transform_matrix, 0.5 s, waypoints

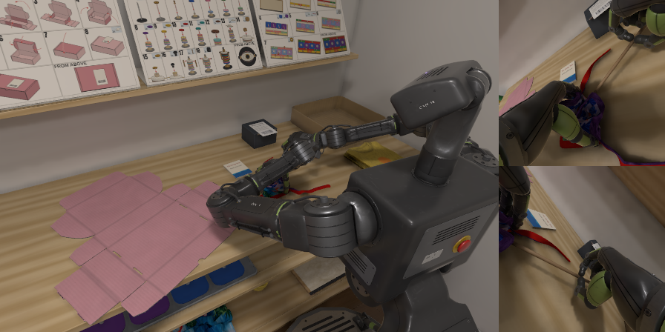R 616 -51 787, 41 10 -91, 74 54 39, 0, tips 19 37 106, 22 52 108, 7 45 63, -10 42 56, -22 42 51. L 491 85 765, 3 1 -100, -92 -38 -3, 96, tips 16 8 123, 21 -106 124, 4 -106 125, -12 -107 122, -28 -104 102. Base. Camera -291 546 1466, 75 -34 -57, -40 -91 2
right matrix: -0.534 0.741 0.407 0.616 0.833 0.544 0.102 -0.051 -0.146 0.393 -0.908 0.787; gripper: 0.000; thumb: 0.019 0.037 0.106; index: 0.022 0.052 0.108; middle: 0.007 0.045 0.063; ring: -0.010 0.042 0.056; little: -0.022 0.042 0.051
left matrix: 0.379 -0.925 0.033 0.491 -0.926 -0.379 0.010 0.085 0.004 -0.034 -0.999 0.765; gripper: 0.096; thumb: 0.016 0.008 0.123; index: 0.021 -0.106 0.124; middle: 0.004 -0.106 0.125; ring: -0.012 -0.107 0.122; little: -0.028 -0.104 0.102
base: 0.000 0.000 0.000

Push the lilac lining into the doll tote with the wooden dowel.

right matrix: -0.519 0.743 0.423 0.606 0.838 0.540 0.079 -0.040 -0.170 0.395 -0.903 0.784; gripper: 0.001; thumb: 0.020 0.045 0.102; index: 0.021 0.045 0.104; ring: -0.010 0.043 0.056
left matrix: 0.379 -0.925 0.039 0.491 -0.925 -0.379 0.015 0.085 0.001 -0.041 -0.999 0.763; thumb: 0.015 0.008 0.124; index: 0.021 -0.107 0.124; middle: 0.004 -0.106 0.126; ring: -0.012 -0.107 0.121
